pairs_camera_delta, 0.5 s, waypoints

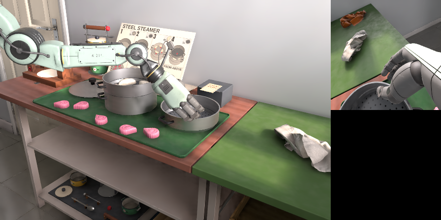R 103 -16 1072, 60 42 68, 34 64 -69, 28, tips 20 33 148, 27 80 150, 5 80 150, -16 80 146. Camera 558, 1 -90 -43

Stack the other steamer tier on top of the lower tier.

position x=+6 y=+5 z=-6 rotation rx=+1.2 ry=+5.5 rz=+0.7 grip=+1 thumb thumb_x=+0 thumb_y=+0 thumb_z=+0 index index_x=+0 index_y=+0 index_z=+0 middle middle_x=+0 middle_y=+0 middle_z=+0 ring ring_x=+0 ring_y=+0 ring_z=+0
